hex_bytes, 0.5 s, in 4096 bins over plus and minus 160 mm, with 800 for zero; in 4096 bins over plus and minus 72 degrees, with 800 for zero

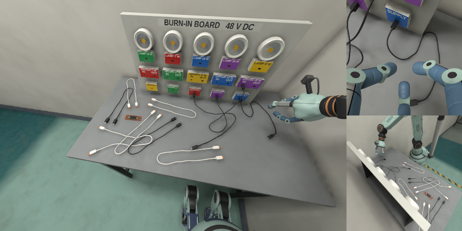R 430 369 311, -11 78 62, 95 26 -15, 27, tips 0 -21 146, 19 11 146, -18 11 147. Base. Head 10 54. Camera 1323, 0 80 59, 100 0 0

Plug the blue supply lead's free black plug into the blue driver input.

6F5B1586E95558A5EFD01800800800800800800800800800800800800800800
